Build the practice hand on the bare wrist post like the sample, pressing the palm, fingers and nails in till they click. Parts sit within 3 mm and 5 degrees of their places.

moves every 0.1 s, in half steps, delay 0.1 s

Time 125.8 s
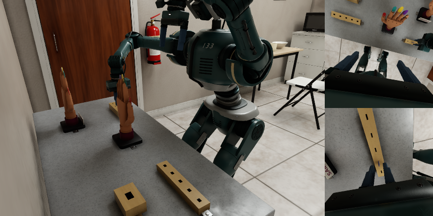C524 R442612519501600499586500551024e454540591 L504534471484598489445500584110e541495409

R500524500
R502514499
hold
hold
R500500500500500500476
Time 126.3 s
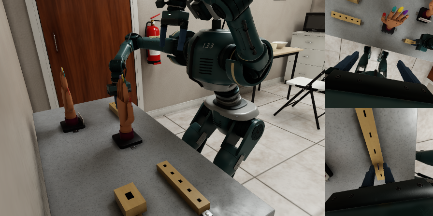C524 R442616519501600499586500551024e454542591 L504534471484598489445500584110e541495409

hold
hold
hold
hold
hold
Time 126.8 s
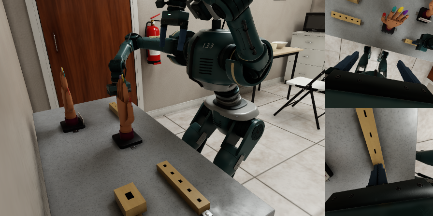C524 R442616519501600499586500551001e454542591 L504534471484598489445500584110e541495409

R500498500
R500484500
R500464500
R501438494
R504418483e500466493
R510410465
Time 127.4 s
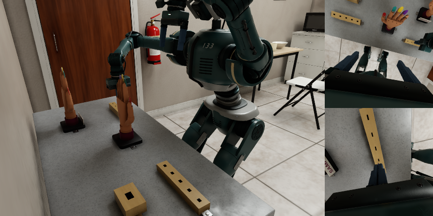C524 R442606518501600499586500551001e454540591 L504534471484598489445500584110e541495409

R515408445
R516412437
R518414436
R518414436
R517414434e494448435
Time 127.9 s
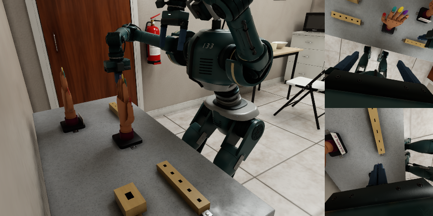C524 R446582503501600499586500551001e450529580 L504534471484598489445500584110e541495409

R518416436
R519418433
R523434421
R526454412
R525478414
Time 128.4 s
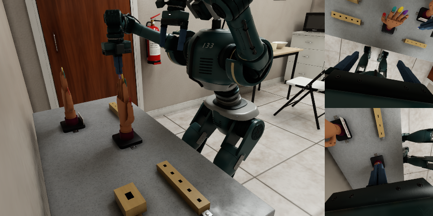C524 R451561483501600499586500551001e450516560 L504534471484598489445500584110e541495409

R519498423e510486427
R506512443
R495516467
R493510485
R495504496
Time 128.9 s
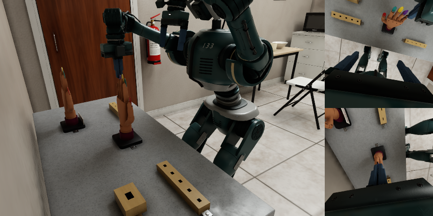C524 R453561468501600499586500551001e451514542 L504534471484598489445500584110e541495409

hold
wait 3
R499502498
hold
R499508498
R499512498
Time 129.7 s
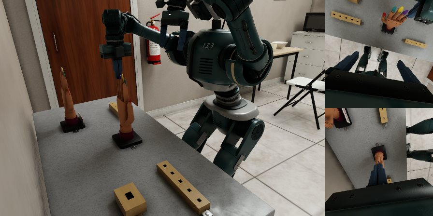C524 R453562467501600499586500551001e451514542 L504534471484598489445500584110e541495408

R500516500
R500518500
R500520500
R500520500
R500520500
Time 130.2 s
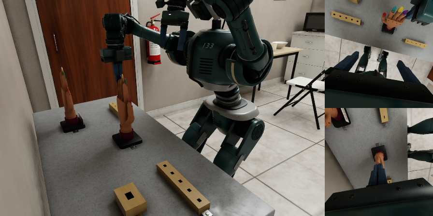C524 R453565467501600499586500551001e450516542 L504534471484598489445500584110e541495408

hold
R500514500
R500508500
R500506500
hold
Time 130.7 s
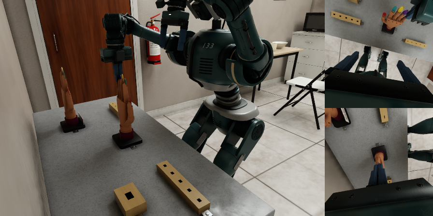C524 R453565467500600499586500551001e450516542 L504534471484598489445500584110e541495408

hold
R500500500
R500496500
hold
hold
R500496500500500500515
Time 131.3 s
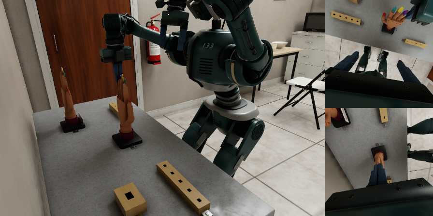C524 R453565467501600499586500551001e450516542 L504534471484598489445500584110e541495408

hold
hold
R500500500
R500498500500500500524
R500486500
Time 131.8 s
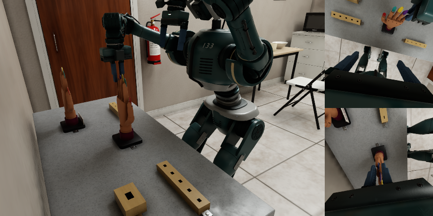C524 R453565467501600499586500551020e450515542 L504534471484598489445500584110e541495409

R499472506
R492464532
R483464559
R477476582
R474490596e499504594
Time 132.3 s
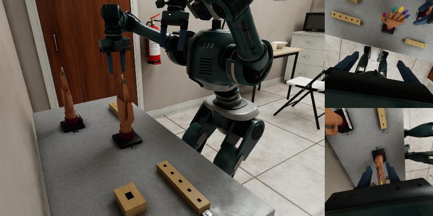C524 R450557476501600499586500552040e451513548 L504534471484598489445500584110e541495408

R471496602e504510598
R471496602e507518595
R474496596e511520586
R478496584e514518572
R483498561
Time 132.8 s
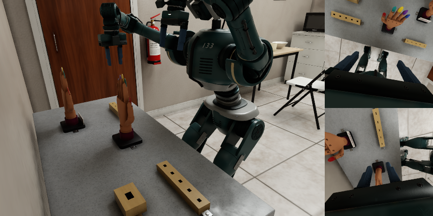C524 R443556503501600498586500552040e452517573 L504534471484598490445500584110e541495408

R489498538
R495498518
hold
R500500500
R500500500
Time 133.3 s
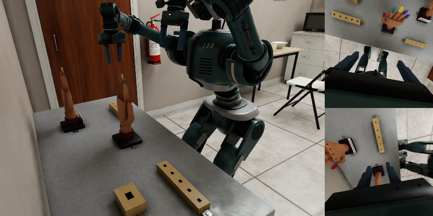C524 R441555510501600499586500552040e454519581 L504534471484598489445500584110e541495408

hold
hold
hold
hold
hold
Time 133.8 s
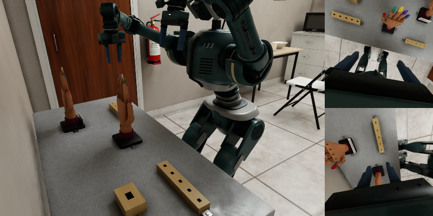C524 R441555510501600499586500552040e454519581 L504534471484598489445500584110e541495409

done
